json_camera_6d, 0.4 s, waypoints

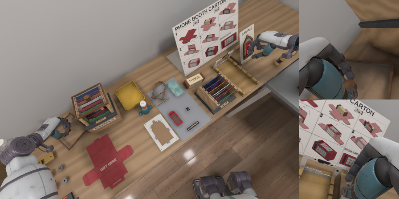R 540 -241 731, 1 28 96, -36 -90 26, 0, tips 22 44 153, 24 73 155, 9 55 92. L -465 169 783, 10 37 92, 7 92 -38, 17, tips 22 -38 153, 30 -77 154, 6 -74 154. Base. Camera 790, -10 -38 -92
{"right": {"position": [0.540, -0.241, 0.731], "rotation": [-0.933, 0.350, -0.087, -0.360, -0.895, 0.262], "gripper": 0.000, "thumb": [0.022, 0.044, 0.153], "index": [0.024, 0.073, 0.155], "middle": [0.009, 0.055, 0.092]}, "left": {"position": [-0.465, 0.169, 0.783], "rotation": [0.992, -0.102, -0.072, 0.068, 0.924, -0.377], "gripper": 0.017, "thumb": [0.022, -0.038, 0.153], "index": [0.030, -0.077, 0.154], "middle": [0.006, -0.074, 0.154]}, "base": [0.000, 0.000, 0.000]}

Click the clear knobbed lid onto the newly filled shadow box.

{"right": {"position": [0.540, -0.241, 0.731], "rotation": [-0.933, 0.349, -0.087, -0.360, -0.896, 0.262], "gripper": 0.000, "thumb": [0.022, 0.043, 0.153], "index": [0.024, 0.073, 0.155], "middle": [0.009, 0.055, 0.093]}, "left": {"position": [-0.485, 0.136, 0.684], "rotation": [0.992, -0.102, -0.071, 0.068, 0.924, -0.377], "gripper": 0.002, "thumb": [0.023, -0.058, 0.146], "index": [0.029, -0.065, 0.150], "middle": [0.007, -0.068, 0.152]}, "base": [0.000, 0.000, 0.000]}
